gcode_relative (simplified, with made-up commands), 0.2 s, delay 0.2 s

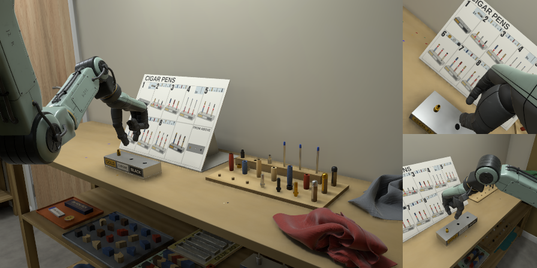R 430 454 100, 4 4 -100, 89 46 6, 9, tips 20 36 148, 21 76 150, 8 52 88, -14 48 80. Camera 134 -702 414, 41 88 -26, 90 -43 -4

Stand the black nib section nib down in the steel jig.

G91 G1 X32.3 Y-34.5 Z5.4 A-0.3 B0.0 C0.5 S9.2
